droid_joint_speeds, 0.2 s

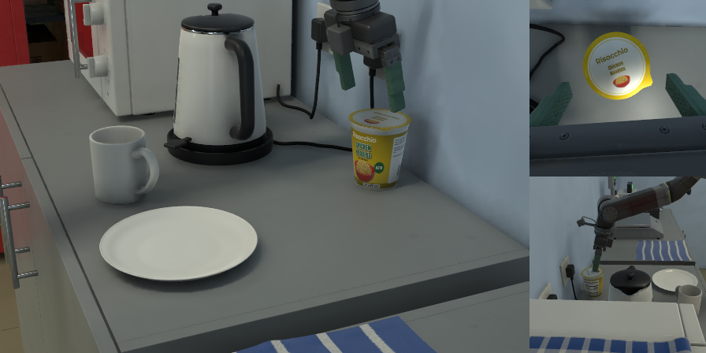R joints -12 54 50 -1 61 6, 777 75 1001, 26 3 -97, 11 -99 0, 110. Torso joints 480. Camera 189 -898 1345, 36 84 -39, 92 -40 0

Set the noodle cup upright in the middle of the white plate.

[-0.01, 0.10, -0.10, 0.00, -0.01, 0.01, 0.00, 0.000]
